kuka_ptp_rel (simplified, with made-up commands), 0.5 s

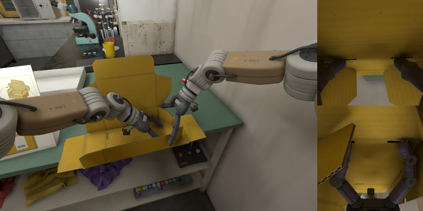R joints 107 22 -120 68 -37 43 -27, 512 -114 47, -3 59 -81, -100 -4 1, 126, tips 0 -93 133, 0 95 133. L joints 97 -6 -124 54 -13 31 1, 506 -116 15, 4 -71 -70, 100 5 1, 66, tips 0 41 146, 0 -42 147. Torso joints 381. Base. Head -12 38. Camera 120 -19 462, 77 -16 -62, -21 -98 0

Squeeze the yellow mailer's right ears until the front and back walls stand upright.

R: PTP_REL {A1 -4.24, A2 2.15, A3 1.67, A4 -2.17, A5 3.87, A6 2.63, A7 -2.26}
L: PTP_REL {A1 -0.01, A2 -0.08, A3 0.02, A4 -0.23, A5 -0.10, A6 0.28, A7 0.11}
L: GRIP(70.1)
